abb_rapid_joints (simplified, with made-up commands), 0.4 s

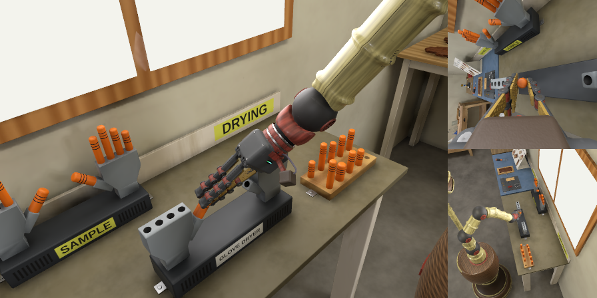R joints -23 0 41 106 117 26 -73, 567 341 178, 46 61 -65, -5 -71 -70, 22. Torso joints 246. Base. Camera 162 642 651, 62 -53 -57, -69 -72 -8
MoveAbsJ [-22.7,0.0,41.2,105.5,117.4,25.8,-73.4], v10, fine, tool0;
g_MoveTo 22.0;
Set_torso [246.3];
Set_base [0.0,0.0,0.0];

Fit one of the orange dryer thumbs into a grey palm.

MoveAbsJ [-22.6,0.0,41.0,105.7,117.1,25.8,-73.2], v10, fine, tool0;
g_MoveTo 33.2;
